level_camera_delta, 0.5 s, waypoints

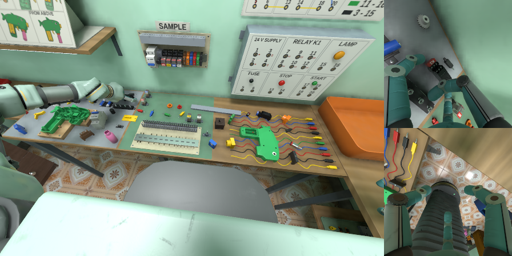R 518 388 42, 0 100 0, -12 0 -99, 73, tips 0 -45 147, 38 22 147, -38 22 147. L -370 503 590, 5 69 72, 5 -72 69, 79, tips 0 -27 103, 50 -29 147, -50 -29 147. Base. Head 7 55. Camera 547, 0 82 58, 100 0 0

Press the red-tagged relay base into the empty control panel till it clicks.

R500500500500500500501t500500500i500500500m500500500 L500507507500500500501t500500501i500500500m500500500 B500500500
